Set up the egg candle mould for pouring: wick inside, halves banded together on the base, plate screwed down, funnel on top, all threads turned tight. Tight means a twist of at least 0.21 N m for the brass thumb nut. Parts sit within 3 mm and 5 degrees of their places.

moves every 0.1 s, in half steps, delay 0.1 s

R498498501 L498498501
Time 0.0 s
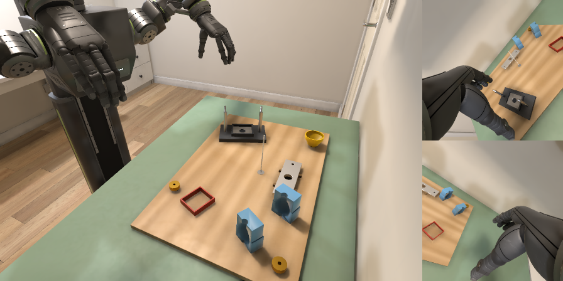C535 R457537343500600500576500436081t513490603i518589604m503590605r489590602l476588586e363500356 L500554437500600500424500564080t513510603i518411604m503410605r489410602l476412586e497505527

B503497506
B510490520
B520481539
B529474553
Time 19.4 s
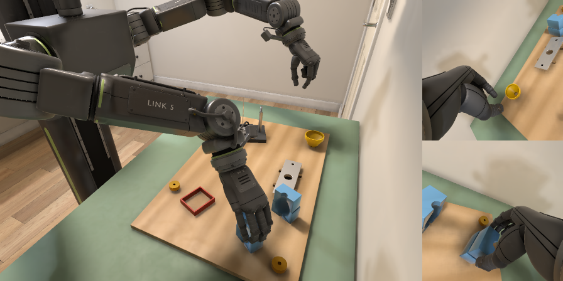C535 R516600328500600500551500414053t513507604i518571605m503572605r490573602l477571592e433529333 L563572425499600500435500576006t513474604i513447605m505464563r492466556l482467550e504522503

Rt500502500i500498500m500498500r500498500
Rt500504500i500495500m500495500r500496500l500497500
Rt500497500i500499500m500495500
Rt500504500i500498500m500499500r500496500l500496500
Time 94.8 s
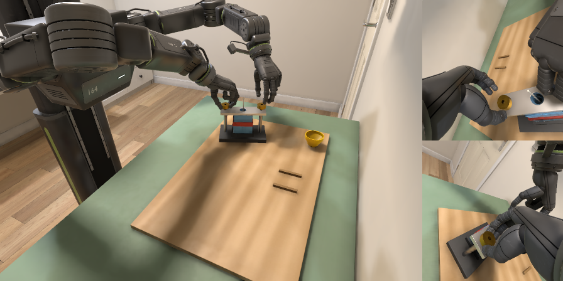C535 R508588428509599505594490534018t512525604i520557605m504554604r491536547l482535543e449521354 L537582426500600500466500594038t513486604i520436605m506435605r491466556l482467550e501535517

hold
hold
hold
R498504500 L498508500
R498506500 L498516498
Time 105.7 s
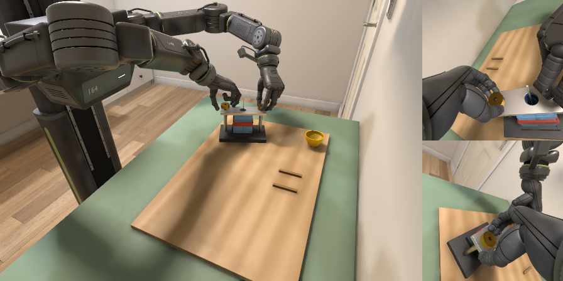C535 R508589428507600504594492534039t512514604i519565605m505564605r491534553l482532548e450521355 L537589426477597492466500594019t513476604i520444605m504445604r492467551l482467546e502540516

R487496497r500500501l500500501 L498504500t504467485i497518494r500499498l500499498
R487498478 Lt504465483i497519493m501516493
R490500461e482494475 Lt504467483
R486500454 Lt503468485i497518494m500515494r500499499l500499499
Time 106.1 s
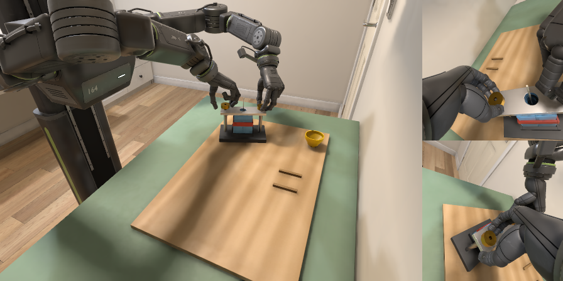C535 R507588428500600500594500534039t512514604i519565605m505565605r491534555l482532550e450518357 L537589426477597492466500594018t513476604i520444605m504445604r492466549l482466544e502540516

R477500458i500497500 Lt502470486i496517494m499514494
R465500473i500495500 Lt502471488i496516495m499513495r500499499
R457500491i500492500 Lt502473489r500499499
R455500512i500491500 Lt502474490i498515495m501512496
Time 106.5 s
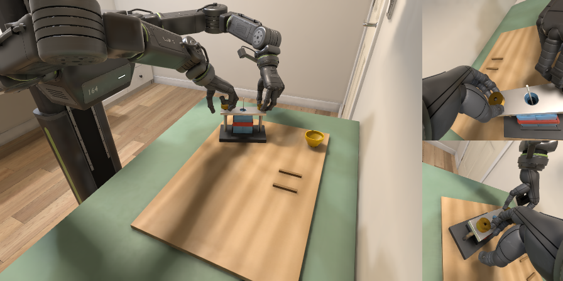C535 R504588421500600500594500534042t512513604i520570605m505565605r491534555l482532550e446517352 L537589426477597492466500594018t513476604i520444605m504445604r492465548l482465543e502540516

R458500532i500491499 Lt502474490m501511496r500499499
R469500548 Lt501475490i498513495m501510496
R483500555i501500500 Lt501476491i498512496m500510496
R501500551i501503501e526500544 Lt501477491
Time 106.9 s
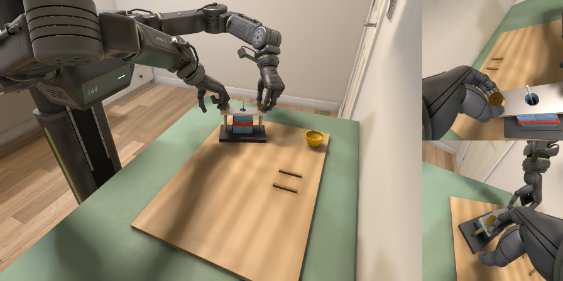C535 R498588424500600500594499534036t513513604i519560605m504564605r491534555l482532550e446517352 L537589426478597492466500594019t513477604i520445605m505445605r492464547l482465543e502540516

R516502546i501504501m501505502e526502545 Lt502475490i498513496m500511496
R533504528i500503500m502508502 Lt502474489m500512495
R541504508m502510503 Lt502473489i498515495m500513495
R542504485m501512504 Lt502473489
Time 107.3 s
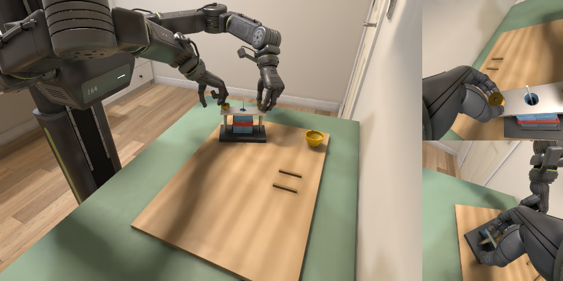C535 R499588432500600500594500534034t513514604i520564606m505557603r491534555l482532550e450516358 L537589426478597492466500594019t513476604i520444605m505444605r492464547l482465543e502540516

R539502465m500512503
R530502449m500509501
R514500444m499502499
R493498450m499497499
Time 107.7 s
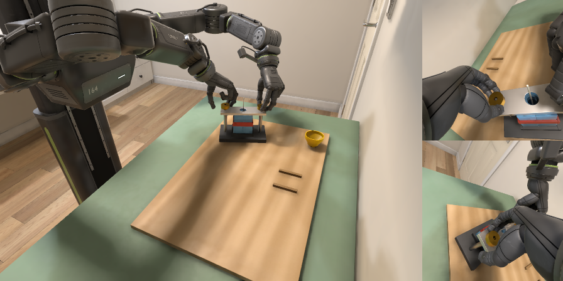C535 R506588428500600500594500534041t513514604i520565605m507570607r491534555l482532550e450518357 L537589426477597492466500594019t513476604i521444605m505445605r492464547l482465543e502540516

R480500455m498494499
R465500473i499494500e480490476 Lt502475490
R457500491i499492500
R455500512i500491500
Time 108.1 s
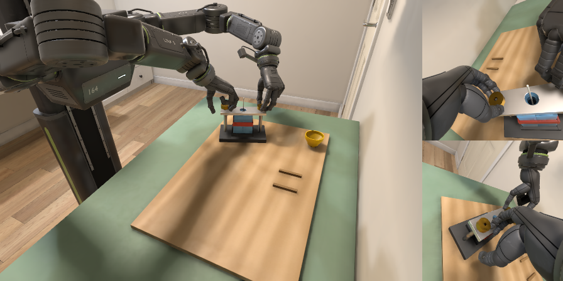C535 R504588421500600500594500534042t513513604i520570605m505566605r491534555l482532550e446518351 L537589426477597492466500594019t513476604i521445605m505445605r492464547l482465543e502540516

R458500532i501492499 Li497514495m500511496
R469500548i501495499
R483500555i501500500
R501500551i501503500
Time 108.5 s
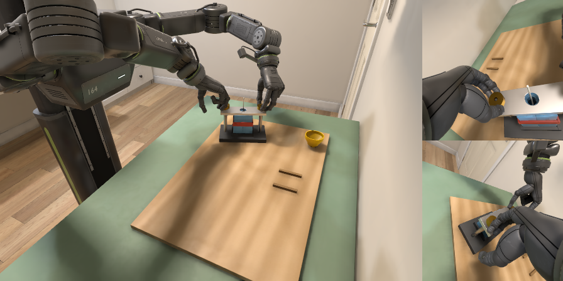C535 R498588424500600500594499534036t513513604i519560605m504564605r491534555l482532550e446517352 L537589426478597492466500594019t513476604i521445605m505445605r492464547l482465543e502540516

R516502546i501504501
R531504528m502508502
R539504508m502510503
R542504485m501513504e503502505
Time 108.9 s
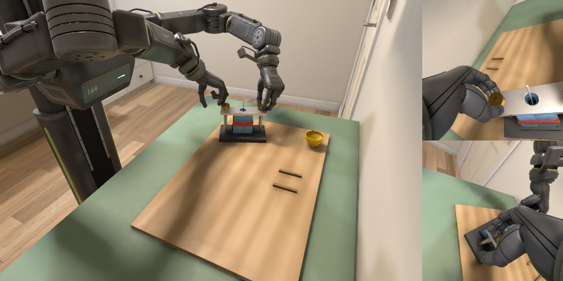C535 R499588432500600500594500534034t513514604i520564605m505557603r491534555l482532550e450517358 L537589426478597492466500594019t513476604i521445605m505444605r492464547l482465543e502540516

R539502465m500513503e496502493
R530502449m499510502 Lt502474490i497515495m499513495
R514500444
R495498450m499497499
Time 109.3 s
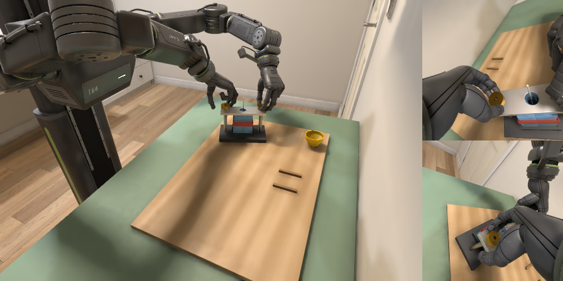C535 R506588428500600500594500534041t513514604i521565606m506571606r491534555l482532550e450518357 L537589426477597492466500594019t513476604i521444605m505445605r492464547l482465543e502540516

R480500455i498497499m499494498
R465500471i498494499m499494499
R457500489i498492499
R456500514i499491499
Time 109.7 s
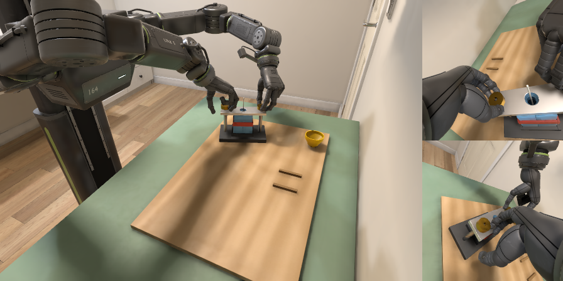C535 R504588421500600500594500534042t513513604i520570605m505566605r491534555l482532550e446518351 L537589426477597492466500594018t513476604i521445605m504445605r492464547l482465543e502540516

R460498533i500492500 Lt503474490m501511496
R469500548i501495500
R483500553i501500501e523496538
R499502551i501503500
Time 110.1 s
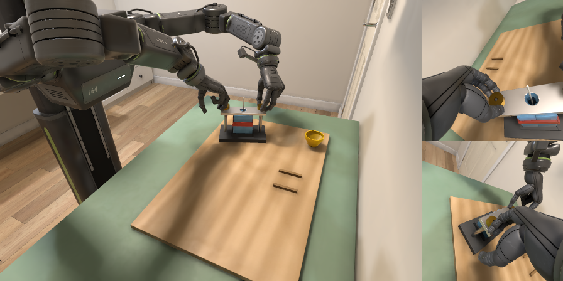C535 R498588424500600500594500534036t513513604i519560605m504564605r491534555l482532550e446517352 L537589426478597492466500594019t513477604i521445605m505445605r492464547l482465543e502540516

R516502546i501504500m501505501 Lt502475490i497514495m500510496
R531504528m502508502
R541504508m502511502
R542504485m501513503 Lm499512495
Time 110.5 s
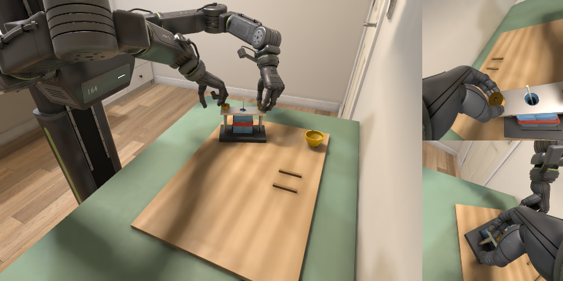C535 R499588432500600500594500534034t513514604i520564605m505557603r491534555l482532550e450517358 L537589426478597492466500594019t513476604i521445605m506444605r492464547l482465543e502540516

R540502469m500513502 Lt503475490i497515495m499513495
R534500468m500509501
R523498483m498502500 Lt503473489i496517494m500513495
R512498497m499496500
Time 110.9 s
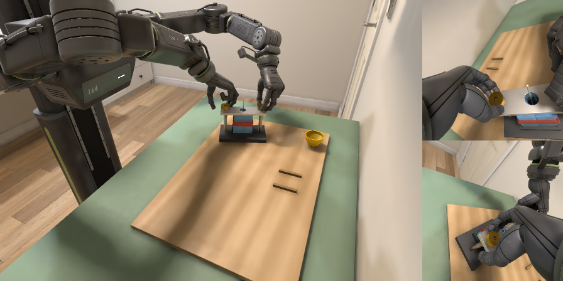C535 R506589429500600500594500534041t513514604i520564605m507571606r491534555l482532550e450519357 L537589426477597492466500594019t513476604i521445605m505445605r492464547l482465543e502540516

Rm499494499
hold
hold
Rm500499500
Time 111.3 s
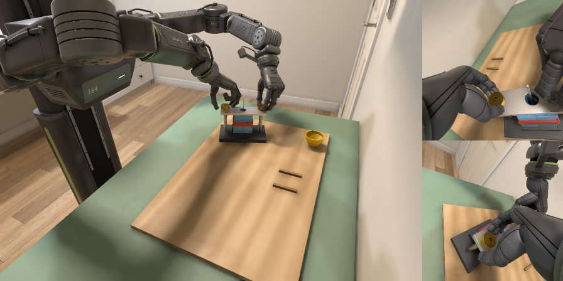C535 R508589429500600500594500534039t513513604i520564605m506565605r491534555l482532550e451519358 L537589426477597492466500594019t513476604i519444605m505445604r492464547l482465543e502540516

hold
R495500497
R491500496 L496506499
R491500486
R494498471e488494482
R493498460
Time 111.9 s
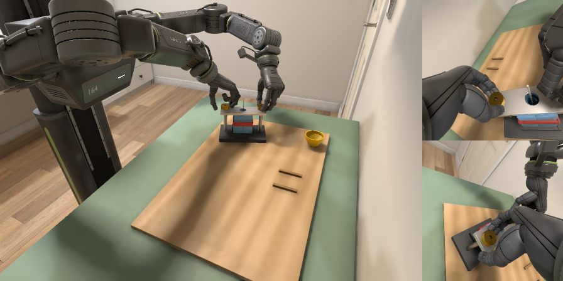C535 R507589427500600500594500534039t513513604i520565605m506565605r491534555l482532550e450519357 L537589426478597492466500594019t513476604i519444605m505445604r492464547l482465543e502540516

R486498456
R476500464
R466500475i499495500 L496506501
R459500492i499494500
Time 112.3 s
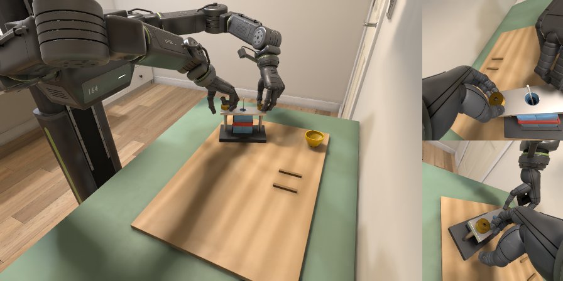C535 R505589421500600500594500534041t513513604i520569605m506565605r491534555l482532550e447518352 L537589426477597492466500594019t513477604i519444605m505445604r492464547l482465543e502540516

R457500511i500493500
R461500529i500494500 Lt501473489i499516494m500511496
R470500541i501496500
R482500549i502499500e520494535
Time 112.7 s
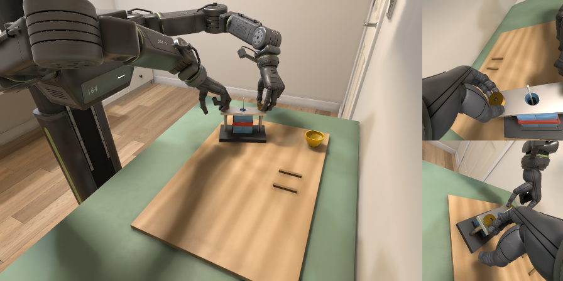C535 R499589423500600500594500534037t513513604i519561605m506565605r491534555l482532550e446518350 L537589426478597492466500594019t513476604i520445605m505445605r492464547l482465543e502540516

R495500550i501502500
R508502547i500503500
R523504538m501507502
R533504519m501509503
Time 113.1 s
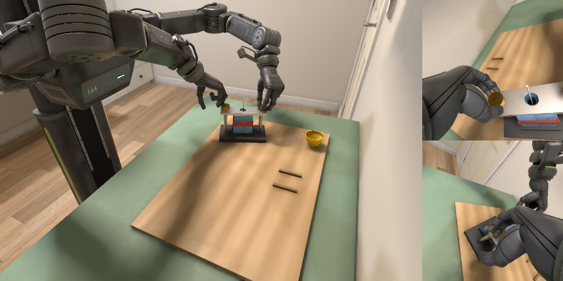C535 R498588430500600500594499534035t513514604i520563605m505558603r491534555l482532550e449517356 L537589426478597492466500594019t512476604i521445605m505445605r492464547l482465543e502540516

R539504502i500501500m500510503
R539502483m500512503 Lt504474490i496515495
R538502465m499511502
R531500463
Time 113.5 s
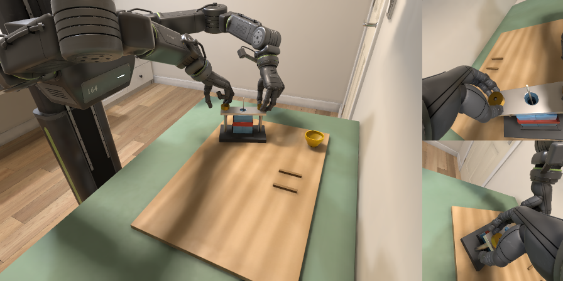C535 R504589431500600500594500535040t513514604i520565605m507568606r491534555l482532550e451519359 L537589426478597492466500594019t512476604i521444605m506444605r492464547l482465543e502540515

R523500475m498500500
R515498493m500495499
R507498503m500494499
R502498508500482498500
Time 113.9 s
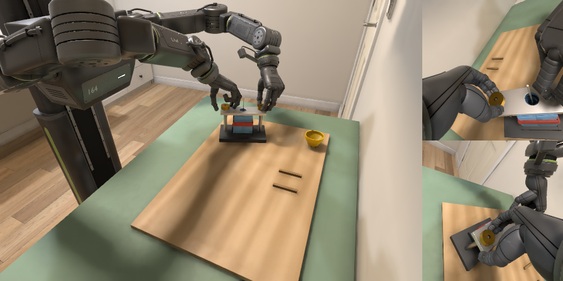C535 R508589427500600500594500534041t513514604i520565605m505568606r491534555l482532550e450520357 L537589426478597492466500594019t513476604i520444605m506445605r492464547l482465543e502540516

R497500505502448498500
R498500500503416495500
R500500498507398494500
R502498498509392492500
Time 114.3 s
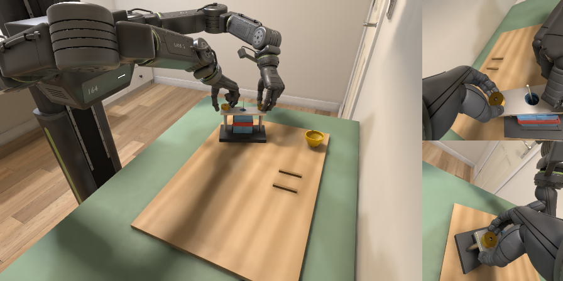C535 R508589428500600501580499560039t513513604i520565605m505565605r491534555l482532550e450521355 L537589426478597492466500594019t513476604i520444605m506445605r492464547l482465543e502540516

R502498498509390494500
R502498498511388494500
R500498498512386497500
R500498498512384497500e533576560 L496504499
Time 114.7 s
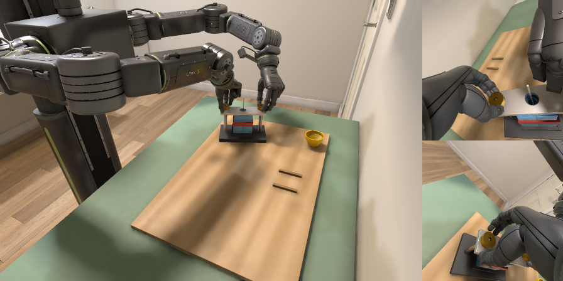C535 R508589428501600505532495595039t513513604i520565605m505565605r491534555l482532550e450537351 L537589426478597492466500594019t513476604i520444605m506445605r492464547l482465543e502540516

R498498500512384499500e544542589 L496500499
R498498500510404500500e539512588 L496498499e502496498
R498496500508438498500 Le501492496
hold
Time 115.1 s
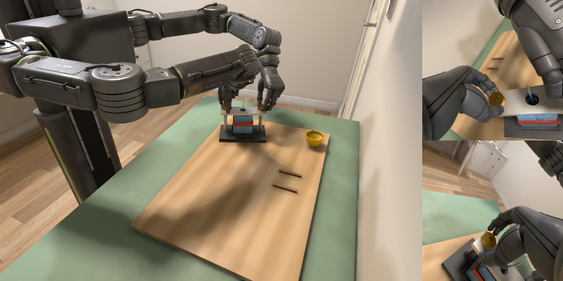C535 R509589428496599511473488596039t513513604i520565605m505565605r491534555l482532550e456546361 L537589426477597492466500594019t513476604i520444605m506445605r492464547l482465543e502540516

Lt503476491i498515495m499510496l500499500
Lt503480493i498513496m499509497
Lt504477491i498514495m499510496
Lt504478492
Lt503481494i499512496m500508497
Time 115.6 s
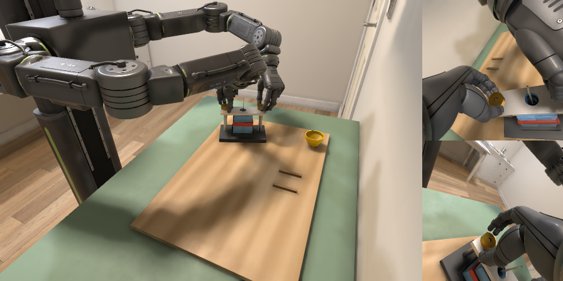C535 R509589428496599512466488593039t513513604i520565605m505565605r491534555l482532550e457546365 L537589426477597492466500594019t512476604i519444605m505445605r492464547l481464543e502539516

Re501516506 Lt503479493i499513496m500509497
R498500500t500503501i500496500m500496500
R497500503t500509501i500490500m500490500
Rt500511500i500488500m500488500
R497500503498500500500t500512500i500488500m500488500 Lt504478492
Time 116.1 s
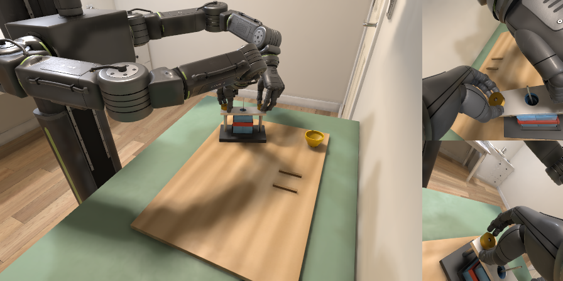C535 R509589428496599512466488593032t513516605i520561605m505561606r491534555l482532550e457548365 L537589426477597492466499594019t512477604i520444605m505445605r492464547l481464543e502539515

Rt500505499i500498499m500498499
Rt502521492i498491496m499492495r500500498l500501499 Lt504477491i498514495m500511496
R498500498500512500500t504535483i497484493m499486491l501500498 Lt504476491i497515495
R498500498500548500500t505538480i497481492m499483491r500500497 Lt504475490m500512495
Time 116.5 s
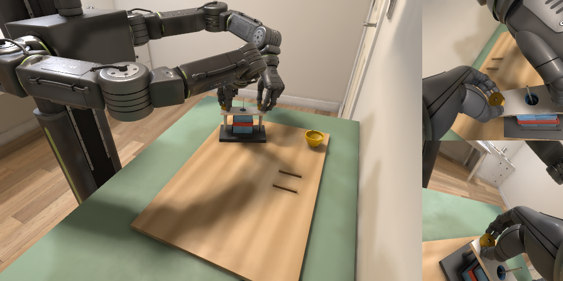C535 R509589429496599511466489593021t513522605i520556605m505555605r491534555l482533549e458548366 L537589426477597492466500594019t512476604i520444605m505445605r492464547l481464543e502539515

R498498498500586498500t506538479i497478491m500482491l501500498 Lt505471488i497517494m500513495
R496498499500614498500r500500498l501500498 Lt505469486i498518493m500514494
R496498499502622498500t506537480r500500498e452442412 Le501500496
R491498498503618497500m496481491r500500498l500500498 Lt505470487
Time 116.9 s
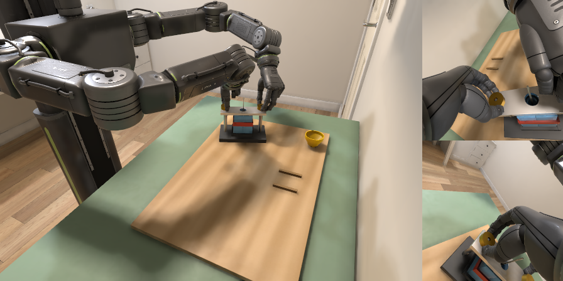C535 R509589429500600510502490600018t512524604i518556605m509554604r492534552l483533547e453547355 L537589426477597492466500594019t513476604i520444605m505445605r492464547l481464543e502539516

R492498500504608499500 Lt505471488m499513495
R492498500504602499500t507538479r500500498l500500498e487412495
R492498500504602499500e499456506 Lt504472488i497516494m500512495e499508496
R494498501504594499500e506492511 Lt504474489m500511495
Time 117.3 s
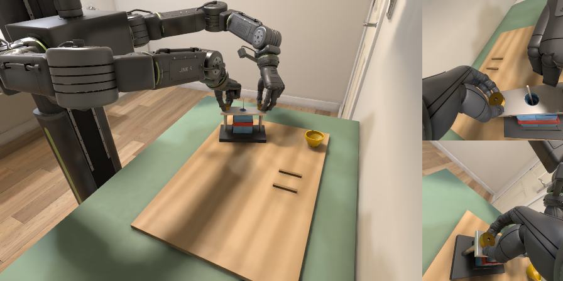C535 R509589428507599507561490579018t510524604i518555605m509554605r492533550l482533545e448532349 L537589426477597492466499594019t513476604i520444605m505445605r492464547l481464543e502538515

R496498501503568497500m496480490r500501498l500501499 Lt504475490i498515495
Lt504474490m500511496
Li499516495
Rt510538479m502484492r500501499l500501499
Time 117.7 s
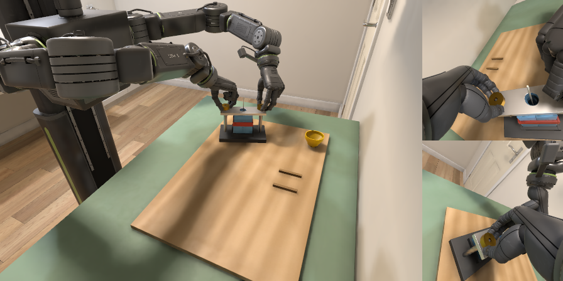C535 R508589429510599505588489547017t510524604i516555605m502552604r492534548l482534544e449531350 L537589426477597492466500594019t513476604i520444605m505445605r492464547l481464543e502539516

Rt508538479i501477491m503487493
R500496500500502498500 Lt504476491i497514495m499510496
R498498502500530500500m500485492r500501500l500501500
R497498503500568500500 Lt503477491
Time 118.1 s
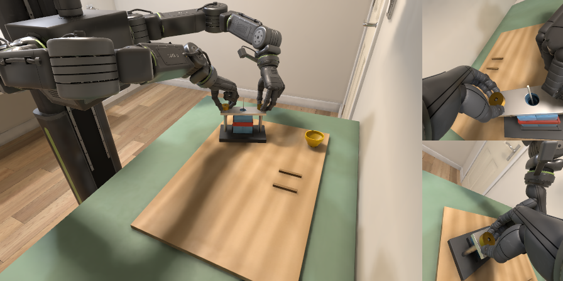C535 R508589428510599505588488545017t513524604i518556605m504552604r492535547l482535543e449531350 L537589426477597492466499594019t513477604i521445605m505445605r492464547l481464543e502539516

R497498503502574498500
R498496502501554496500 Lt504476491
Ri498479491m499483491 Lt504474490i498515495m500511496
hold
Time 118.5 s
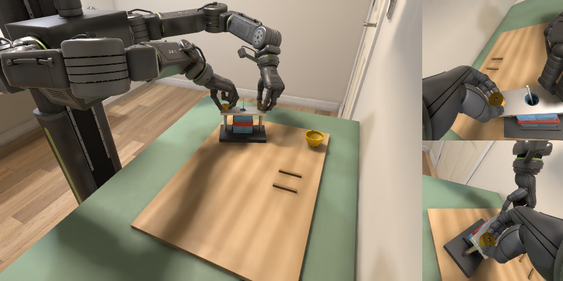C535 R508589428512599502598488515017t510524604i519555605m505553605r492536547l482535543e452532355 L537589426477597492466500594019t513477604i520444605m505445605r492464547l481464543e502539516

hold
hold
R498498502500524500500e512490526
R498498502500544500500e519470549
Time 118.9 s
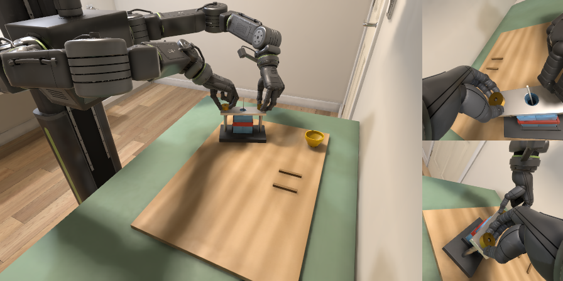C535 R508589428512599501599487511017t509524604i520554605m505553605r492536547l482535543e452532356 L537589426477597492466500594019t512476604i521444605m505445605r492464547l481464543e502539516

R498496502500544500500
Rt513538479
hold
hold
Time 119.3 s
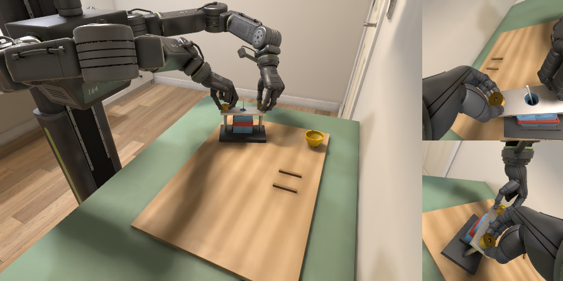C535 R508589429512599499599488491017t507524603i520554605m505553605r492536547l482535543e455529361 L537589426477597492466500594019t512476604i521444605m505445605r492464547l481464543e502539516

Lt505475491
hold
R500498500498510500500e504484518
R500498500500528500500t514538478
